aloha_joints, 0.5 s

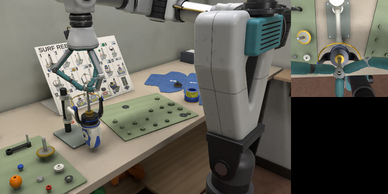R joints 99 4 -82 92 -85 98 32, 403 154 186, 0 0 -100, -54 -84 0, 17, tips 0 -15 167, 13 7 168, -13 7 168. Torso joints 301. Camera -204 550 486, 63 -67 -39, -73 -69 1
[1.726, 0.072, -1.428, 1.614, -1.486, 1.714, 0.557, 0.10, 0.000, -0.015, 0.167, 0.013, 0.007, 0.168, -0.013, 0.007, 0.168, 0.301]

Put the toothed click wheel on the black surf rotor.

[1.718, 0.075, -1.435, 1.625, -1.493, 1.707, 0.564, 0.01, 0.000, -0.014, 0.167, 0.010, 0.005, 0.166, -0.009, 0.006, 0.166, 0.301]
